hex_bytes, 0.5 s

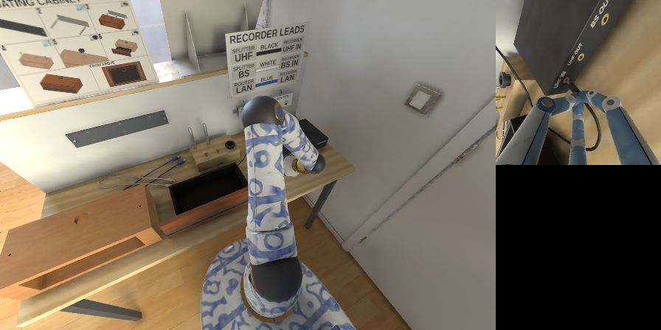R 150 692 596, -33 75 57, 38 66 -65, 0, tips 0 -3 145, 7 4 146, -7 3 146. Base. Camera 1523, 0 75 66, 100 0 0

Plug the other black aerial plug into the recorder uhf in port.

8067CC8307F27FD7F5B58800800800800800800800800800800800800
